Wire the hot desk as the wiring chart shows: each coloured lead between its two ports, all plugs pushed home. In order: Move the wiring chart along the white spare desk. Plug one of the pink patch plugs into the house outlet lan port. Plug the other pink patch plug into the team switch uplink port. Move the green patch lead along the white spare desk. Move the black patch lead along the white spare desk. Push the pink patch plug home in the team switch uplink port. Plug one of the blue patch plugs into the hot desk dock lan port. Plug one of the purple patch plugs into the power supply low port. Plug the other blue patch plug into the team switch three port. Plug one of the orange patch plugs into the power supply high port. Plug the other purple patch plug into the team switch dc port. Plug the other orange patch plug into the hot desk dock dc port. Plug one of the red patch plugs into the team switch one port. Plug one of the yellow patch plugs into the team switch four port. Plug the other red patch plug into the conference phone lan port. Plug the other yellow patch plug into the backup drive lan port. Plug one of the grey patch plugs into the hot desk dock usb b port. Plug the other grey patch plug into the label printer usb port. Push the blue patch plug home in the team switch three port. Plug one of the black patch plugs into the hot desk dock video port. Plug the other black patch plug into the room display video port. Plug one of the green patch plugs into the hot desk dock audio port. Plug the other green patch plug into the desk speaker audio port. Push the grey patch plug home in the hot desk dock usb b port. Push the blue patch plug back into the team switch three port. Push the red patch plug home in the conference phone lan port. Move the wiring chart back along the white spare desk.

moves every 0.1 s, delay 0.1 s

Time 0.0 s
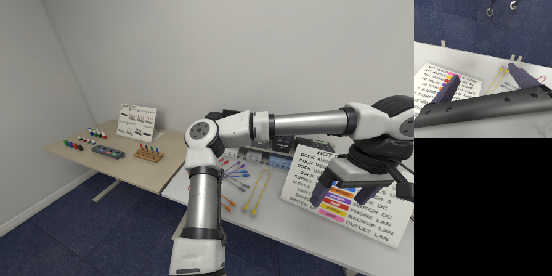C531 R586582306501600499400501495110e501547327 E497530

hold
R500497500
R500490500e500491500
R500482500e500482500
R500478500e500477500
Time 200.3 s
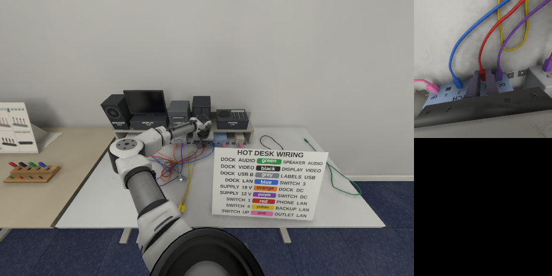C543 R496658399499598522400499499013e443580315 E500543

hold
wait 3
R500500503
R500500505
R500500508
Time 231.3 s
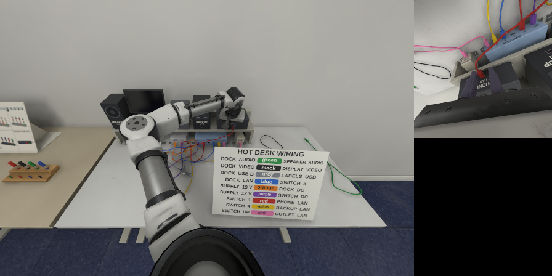C543 R532619395510593535404499530025e453565321 E500543

R473501465499534500500e461514469
R473500465499534500500e465516469
R473500465500534500500e470516470
R473501465499534500500e474518471
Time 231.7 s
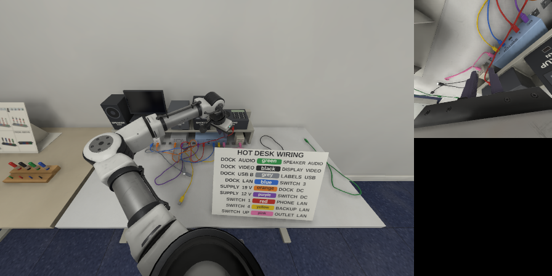C543 R521619380526593526430500571025e436571308 E500543

R473500466499534500500e478516473
R474501466499534500500e482516475
R474501465499534500500e484514477
R474502464499534500500e487513479
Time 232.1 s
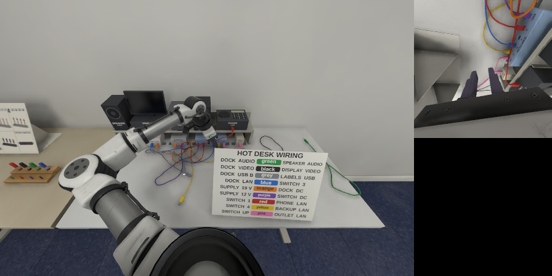C543 R509621366535593510472500596025e426580296 E500543

R473501465499534500500e489512481
R473498466499534500500e491508483
R474499465500534500500e492507484
R474501465500534500500e493507484
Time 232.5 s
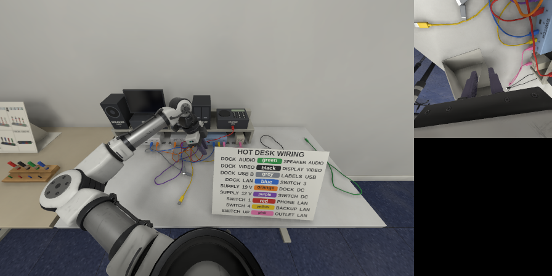C543 R498618351536593491521501598025e421582287 E500543

R474501465499535500500e493503485
R473500465499535500500e492484483
R474504466499534501500e492469480
R476508469500535501500e494463482
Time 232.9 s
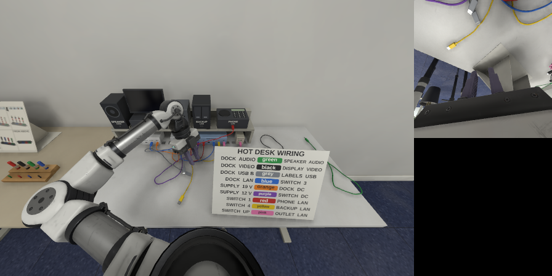C543 R486617334527593473570501571025e417576277 E500543

R479518472500535500500e497472487
R483528478499535500500e499485494
R486535482499534500500e500503500
R487537485500534500500e501504502
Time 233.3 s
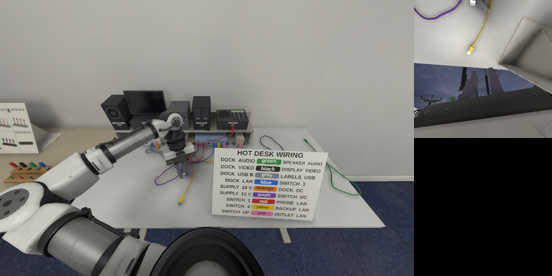C543 R479626324513592464594501534025e416571274 E500543

R488537485500533500500e501497503
R490536486500530500500e501502503
R492533489500524500500e500508502
R494527493500517500500
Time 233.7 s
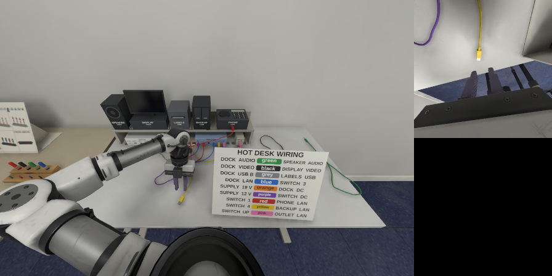C543 R474641318495592461599500488025e416572275 E500543

R496518496501511500500
R498510498501506500500
hold
hold
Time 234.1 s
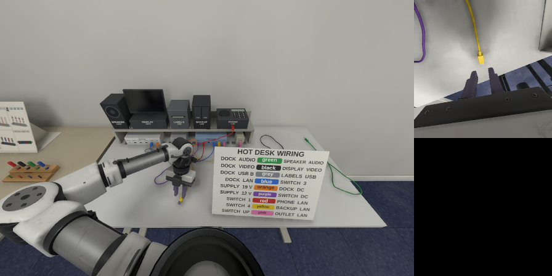C543 R472649316488592463595500469025e416574275 E500543

hold
R501507502500503500500
R502515505500506500500
R503521505500506500500
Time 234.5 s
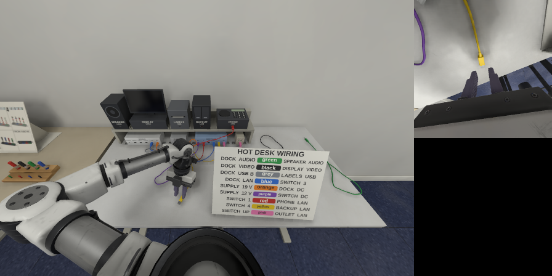C543 R472652317487592464594500465025e417576277 E500543

R502523504500504500500
R501519502
R500513501500501500500
R500506500
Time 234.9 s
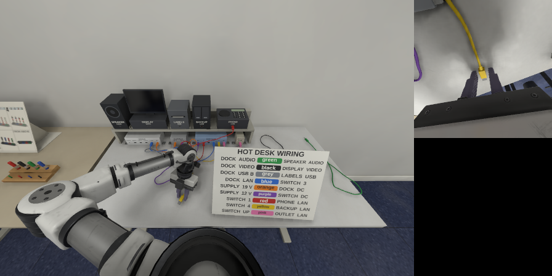C543 R473659318485592464592500462025e418580279 E500543

hold
R500501500500500500475
hold
hold
hold
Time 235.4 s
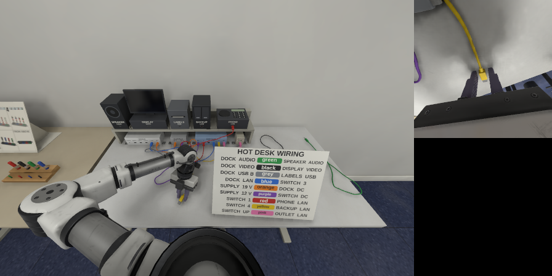C543 R473660318485592464592500461013e418581279 E500543

hold
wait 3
R500490501500497500500
R501477502500493500500e499486497
R501466506500484500500
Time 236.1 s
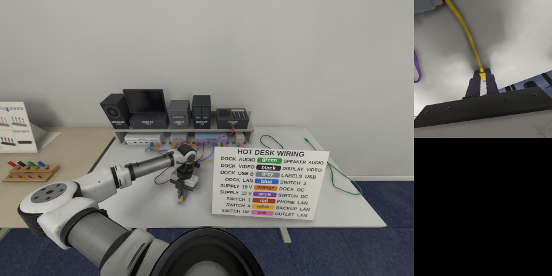C543 R473659318486592464593500463013e418580279 E500543

R501463510500474500500
R501464513500468500500e498487491
R501465515500465500500e498485491
R501466515500463500500e498486489
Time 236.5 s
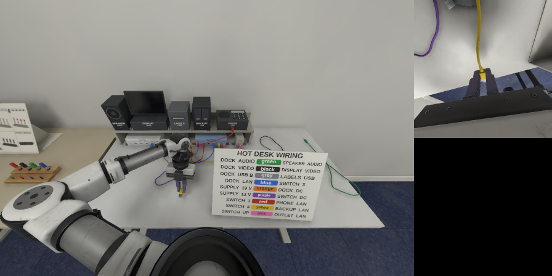C543 R473646322498592462600501495013e417575276 E500543

R501465515500462500500e498485488
R501467515500463500500e498485487
R501467516500463500500e498483487
R502469517500463500500e498483487
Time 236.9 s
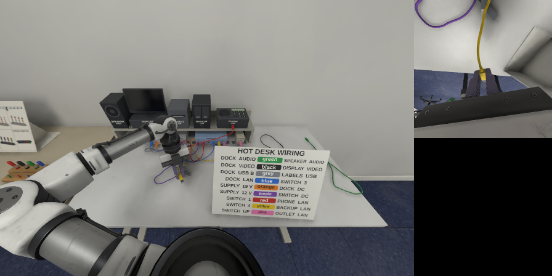C543 R474629328517593466588501548013e416567271 E500543

R502471518500462499500e499483488
R502479523500462499500e501485491
R502487529500462500500e502487497
R503494534500463500500e503490502
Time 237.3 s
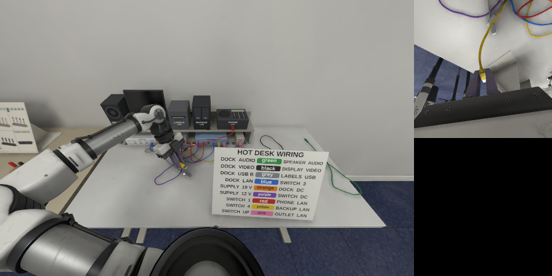C543 R474619336532593480550501587013e416561267 E500543

R503497537501463500500e504489505
R503500537501463500500e505489506
R502500537501463501500e506486508
R502500536500463500500e508483510
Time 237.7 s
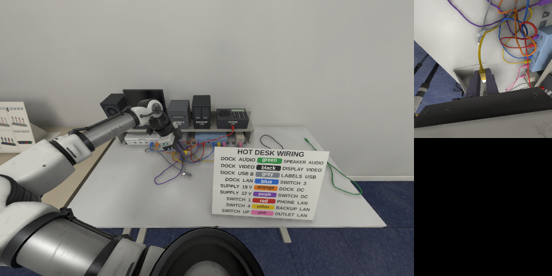C543 R476617351537593499497502600013e417556269 E500543

R503500536500463500500e507489512
R503500536501463500500e507495515
R503500537501463500500e507498518
R503500537501463500500e509498522
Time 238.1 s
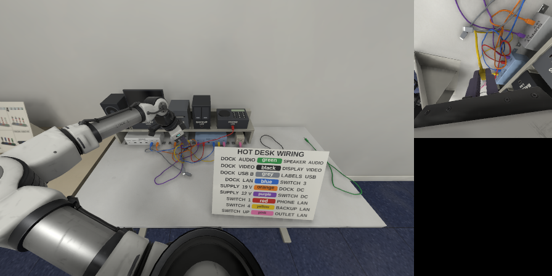C543 R477617367531593518446501584013e420551274 E500543

R504500536500463500500e510501525
R504500536500463501500e514498528
R503500536500464501500e516501531
R503500534501468500500e518499530
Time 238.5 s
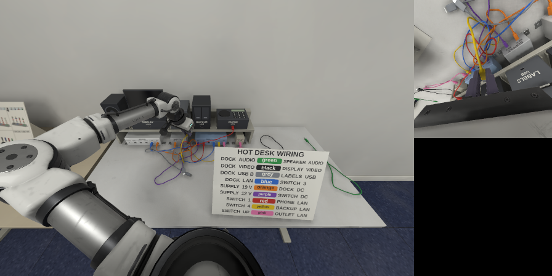C543 R478617382516593532410501544013e425551285 E500543

R502501529501472500500e518497527
R502500523500479500500e514502522
R501500516500486500500e508509517
R500500509500493500500e503509509
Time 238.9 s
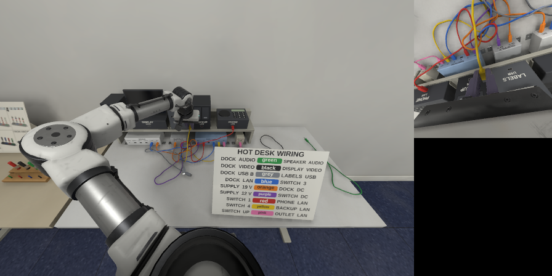C543 R479617395502593536400500505013e432551296 E500543

R500500503
hold
hold
R509502500
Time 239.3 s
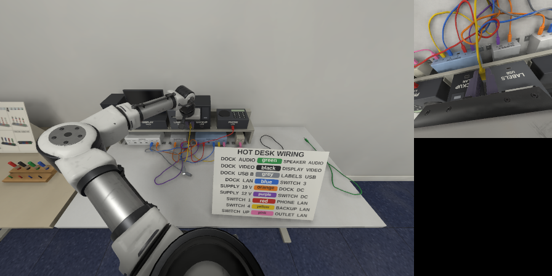C543 R479617397499593536400500499013e433554299 E500543

R519505501
R527507502
R529508502e513500515
R525513503e512502514
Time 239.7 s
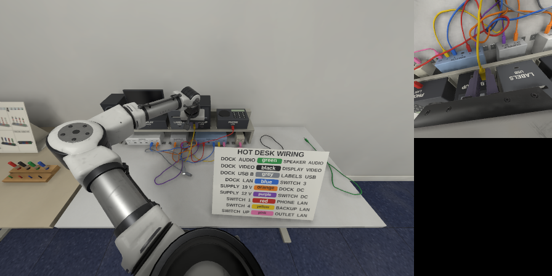C543 R486619397499593536400500499013e435554302 E500543

R519517504
R510518504
R503515503
R500507502
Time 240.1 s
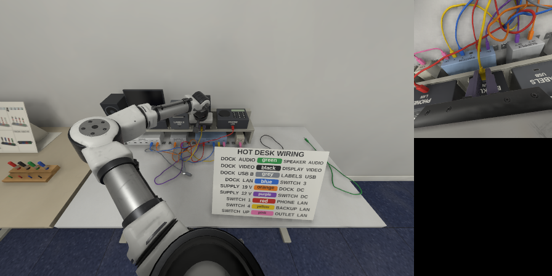C543 R494625399499593536400499499013e439556307 E500543

hold
R500500500
hold
hold
R500500503
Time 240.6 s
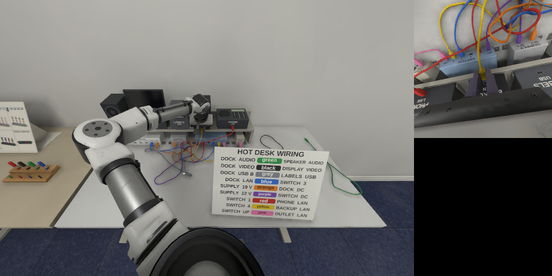C543 R494627399499593536400500499013e439558308 E500543

R500500506
R500500506
R500500505
R500499505
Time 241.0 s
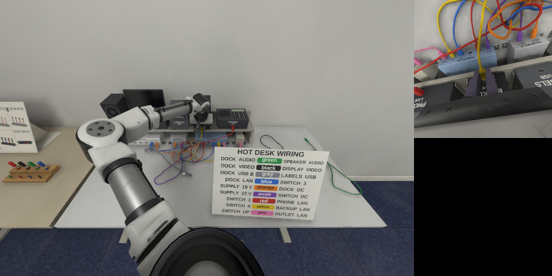C543 R494627401499593536400499499013e440558309 E500543

R500499506
hold
hold
hold
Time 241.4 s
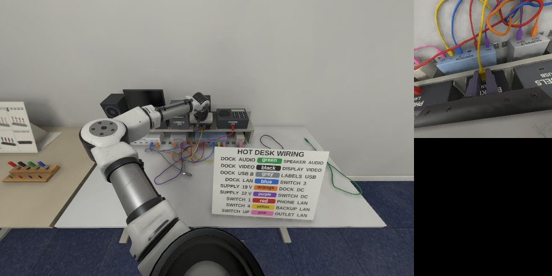C543 R494627403499593536400499499013e441559310 E500543

R501500503
R501500505
R500500507
R500500510e505499504
R500500510
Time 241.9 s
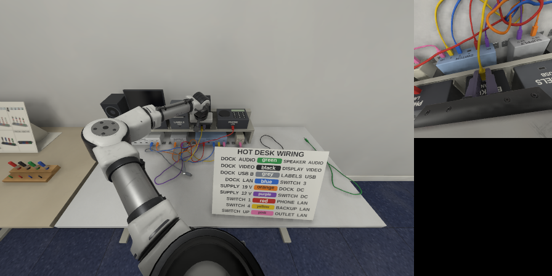C543 R494627404499594535400499499013e441559311 E500543

R500500509
hold
hold
R500500504
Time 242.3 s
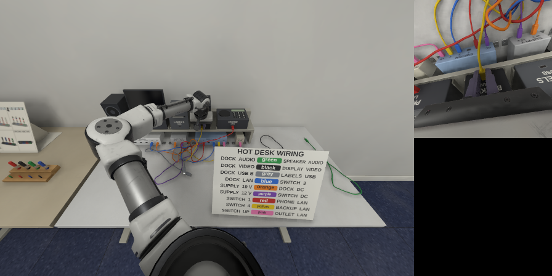C543 R494627405499594534400499499013e443559312 E500543

R500500501
R500500499
R500500498
hold
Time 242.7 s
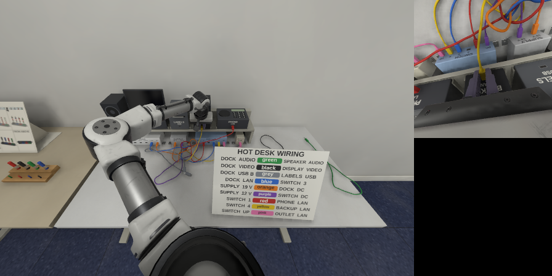C543 R494627405499593536400499499013e442559311 E500543

R501500498
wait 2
R500500499500500500512
R500500500
hold
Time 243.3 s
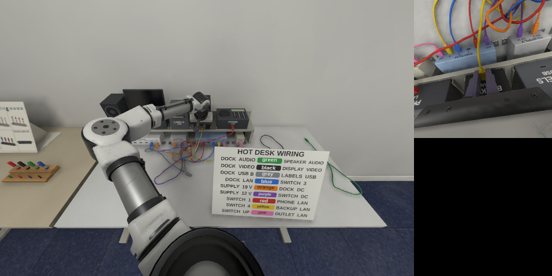C543 R494627405499593537400499499013e442559311 E500543

hold
R500500500
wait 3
R499487498500501500500
R496475493499503500500
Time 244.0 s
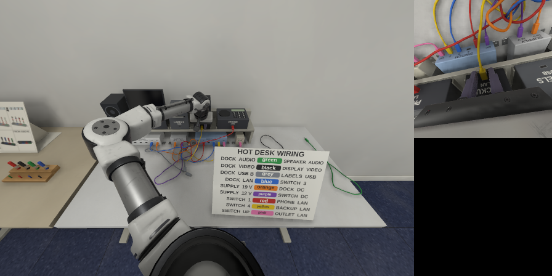C543 R494627405499593536400499499025e441558310 E500543

R486471485496513500500e488488484
R474478478493523501500
R465487474492529502500
R463496472491532503500
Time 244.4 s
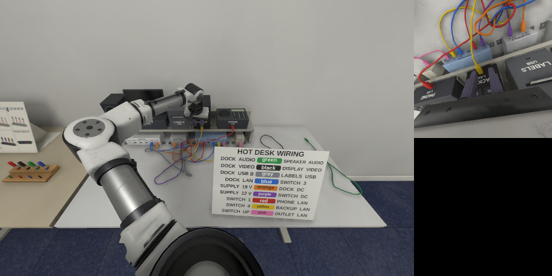C543 R488617399505595531401499517025e437555304 E500543

R463500471491533504500e483507481
R463501471491533505500e486504483
R462500471492533506500e488502484
R463500472493532506500e490501484
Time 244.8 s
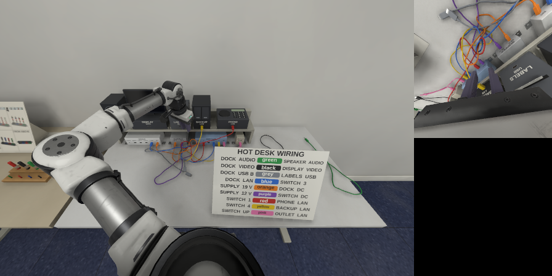C543 R473616387511598515420500560025e429558295 E500543

R466501474494530507500e491500485
R470500477495527507500e493499487
R477500482497521505500e494498489
R485500488498514504500
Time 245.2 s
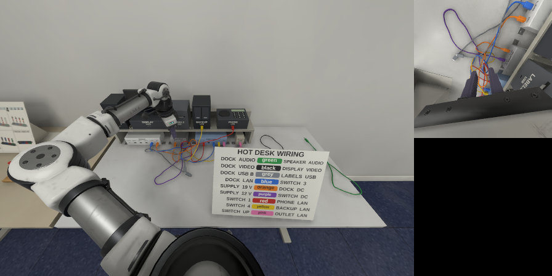C543 R458616376506600502453501588025e425558289 E500543

R492500494499507502500
hold
hold
hold
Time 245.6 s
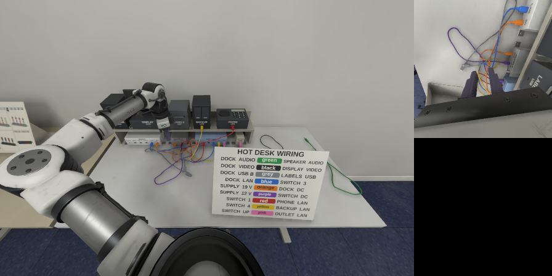C543 R454616372503600500465501594025e423558286 E500543

R509500492500504499503
R518501483501509498500
R527505475501514496500
R532512470501517494500e490510484
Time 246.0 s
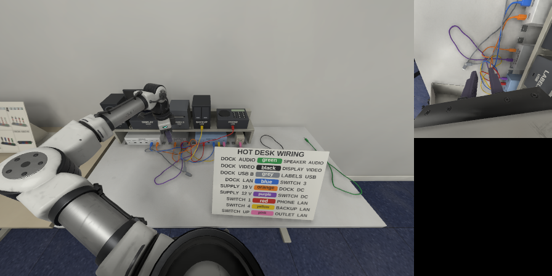C543 R458616369505600500471501596025e422559284 E500543

R531525471501519493500e490518486
R526537475500520493500e491527490
R522545479499520493500e493533494
R519547482499519493500
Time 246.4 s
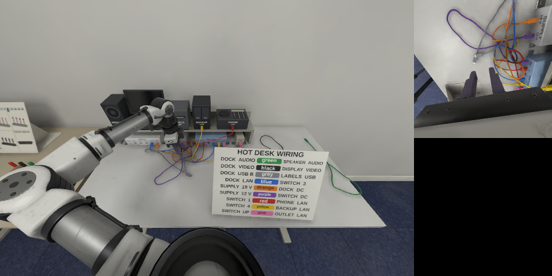C543 R471628356515599498501501600028e418570278 E500543

R516544484499516494500
R513539487499513496500
R509530491500509497500e500516500
R506522495500506498500
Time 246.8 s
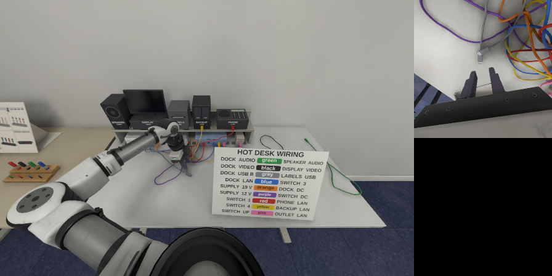C543 R478646350522597493524502597028e417582278 E500543

R502511497500503499500
hold
hold
hold
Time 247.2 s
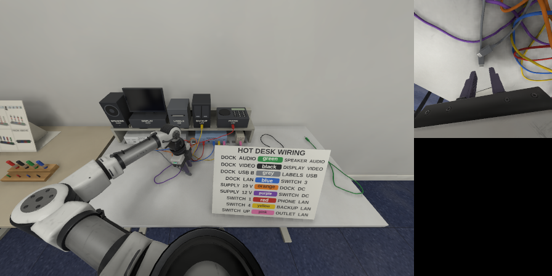C543 R479648349523597492527501596028e417581277 E500543

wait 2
R500488501500503500500
R499475501500508500500
R496466502500518500500
R495465503500528500500e506482513
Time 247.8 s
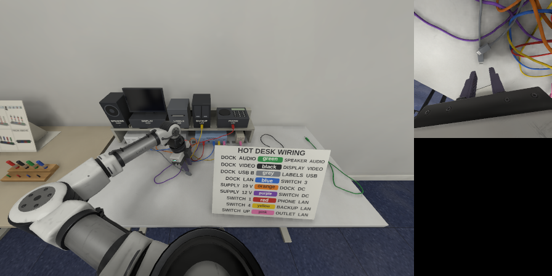C543 R478641349522597490535501594028e418578279 E500543

R494471505500537500500e508485518
R492482505499541500500e509492519
R491502505499542500500e509502519
R492519505500541500500
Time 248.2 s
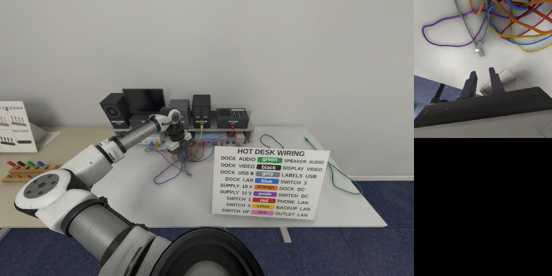C543 R476631351516597481573501568028e420574284 E500543

R493527505500536500500
R494528504500530500500e505511510
R496524503500521500500
R497518502500513500500
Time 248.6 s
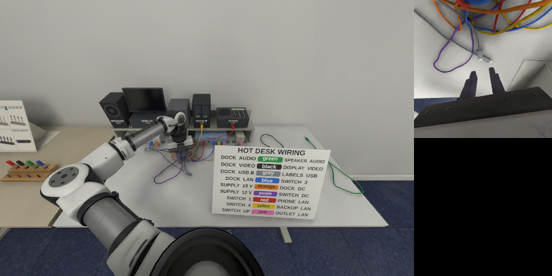C543 R473640353505597475598500522028e423579290 E500543

R499510501501507500500
hold
hold
hold
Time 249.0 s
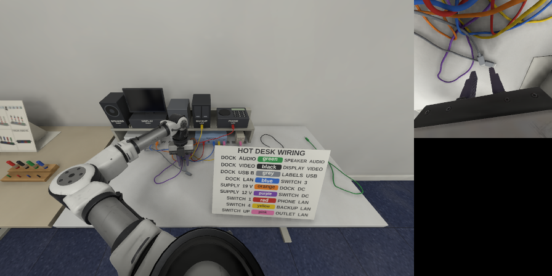C543 R472645353502597475600500509028e423581291 E500543

R500500500
R500504501502499501500
R500512504505499501500
R500519506507498501500
R499523506508498501500e496509493
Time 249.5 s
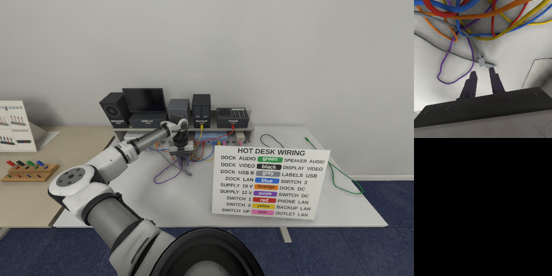C543 R472648354501598478600501510028e423582291 E500543

R499522505507499500500e497508494
R500517502
R500510501
hold
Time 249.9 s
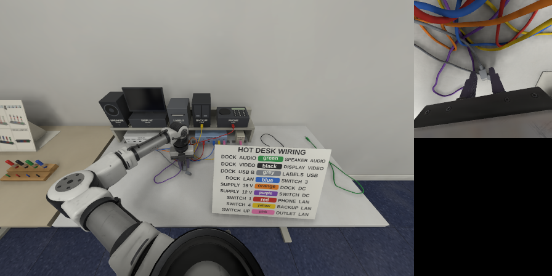C543 R472656356501599487599500512028e422585289 E500543

hold
R500500500501500501472
hold
R500500500500500500500
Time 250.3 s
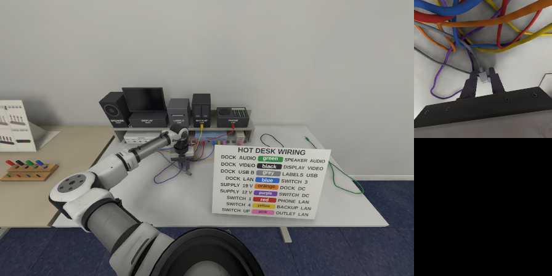C543 R472657356501599487599501512028e422585289 E500543

hold
hold
hold
hold
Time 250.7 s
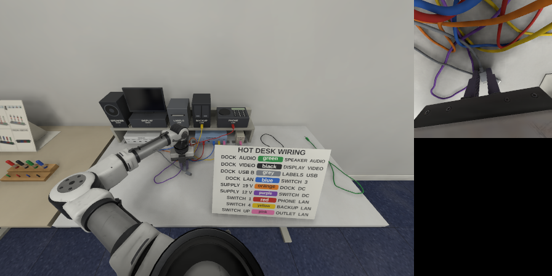C543 R472657356501599487599501512016e422585289 E500543

hold
R499488501500497500500
R497475502500493500500
R493463504499486500500
R489458506499478499500e498479496
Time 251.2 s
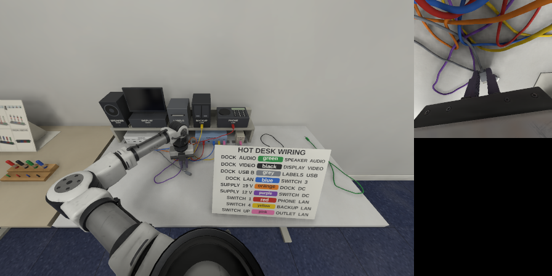C543 R471652357501599487599501516016e422583288 E500543

R486457508499471499500e497478495
R484458509499468500500e498479495
R484461509499468500500
R483461509499467499500e498480494
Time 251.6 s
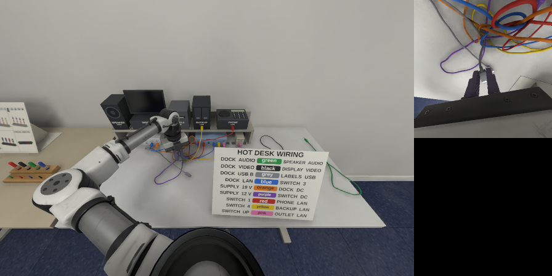C543 R466638360507599488585501552016e421579286 E500543

R481464510499467499500e500481494
R477466513499466499500e501482495
R471476516499466499500e501488497
R466487519499466499500e500493499
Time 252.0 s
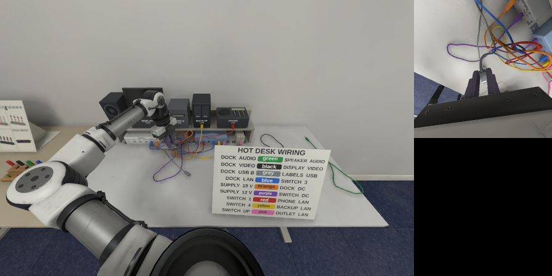C543 R456617365514599492545501589016e421566284 E500543

R462496520500467499500e500497500
R461499521500467499500e501498502
R460500521500467499500e502500503
R460499522501467500500e503499506
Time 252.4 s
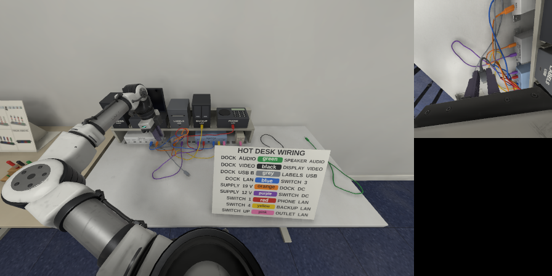C543 R443616372518598497504502600016e421566284 E500543

R460500522501467500500e504500507
R461501521501467500500e504500509
R462506519501467500500e504502508
R465513518501466500500e503505507
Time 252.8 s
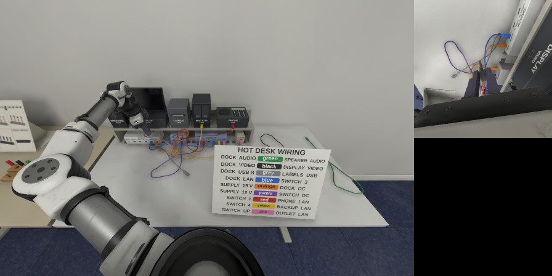C543 R426616382519598507456502590016e422566288 E500543

R471524515501466500500e501510504
R476533512501467501500e499513501
R480539509501467501500e498516499
R482539509501468501500e499516500
